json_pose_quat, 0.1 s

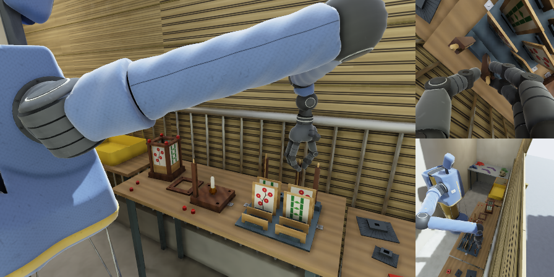R 824 -402 179, 0 0 -100, -84 54 0, 12, tips 0 -18 177, 15 17 178, -15 16 178. Base. Camera -55 -762 595, 67 68 -31, 70 -71 -4
{"arm": {"position": [0.824, -0.402, 0.179], "rotation": [0.001, -0.479, 0.878, 0.002], "gripper": 0.012, "thumb": [0.000, -0.018, 0.177], "index": [0.015, 0.017, 0.178], "middle": [-0.015, 0.016, 0.178]}, "base": [0.000, 0.000, 0.000]}

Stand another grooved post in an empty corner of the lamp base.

{"arm": {"gripper": 0.000, "thumb": [0.000, 0.006, 0.164], "index": [0.015, -0.002, 0.170], "middle": [-0.015, -0.001, 0.170]}}
